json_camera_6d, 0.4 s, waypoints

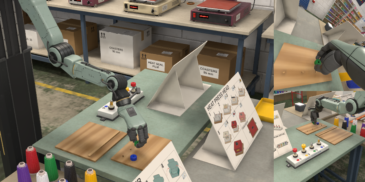R 3 214 1699, 2 90 43, 54 36 -76, 20, tips 20 36 149, 31 75 150, 8 75 150, -14 49 70. Base. Camera 988, -2 -90 -43
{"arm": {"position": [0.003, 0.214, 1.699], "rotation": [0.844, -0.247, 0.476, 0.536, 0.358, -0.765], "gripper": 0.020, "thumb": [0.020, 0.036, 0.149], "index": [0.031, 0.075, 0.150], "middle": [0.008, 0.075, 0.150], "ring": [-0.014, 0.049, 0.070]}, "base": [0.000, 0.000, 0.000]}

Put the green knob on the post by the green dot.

{"arm": {"position": [-0.016, 0.153, 1.753], "rotation": [0.704, -0.323, 0.633, 0.710, 0.295, -0.639], "gripper": 0.004, "thumb": [0.021, 0.046, 0.147], "index": [0.030, 0.071, 0.149], "middle": [0.008, 0.069, 0.148], "ring": [-0.014, 0.051, 0.068]}, "base": [0.000, 0.000, 0.000]}
